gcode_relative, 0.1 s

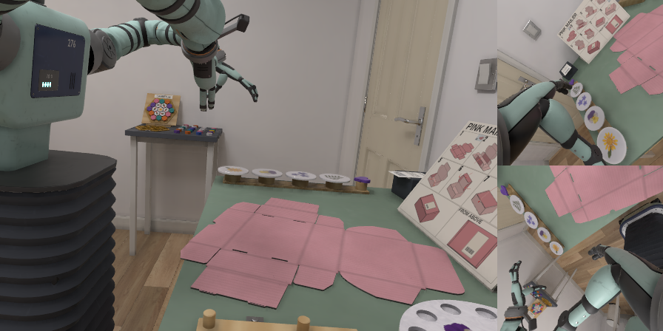R 396 55 1132, -8 99 8, 1 8 -100, 81, tips 12 -31 89, 18 110 89, 3 111 91. L 421 341 1060, 0 0 -100, -100 0 0, 81, tips 13 31 89, 18 -111 90, 3 -111 91. Base. Camera 513 -765 1117, -2 98 -21, 100 4 8

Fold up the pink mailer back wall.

T1 G91 G1 X28.1 Y-3.6 Z14.6 A6.5 B14.1 C-8.4 S80.6
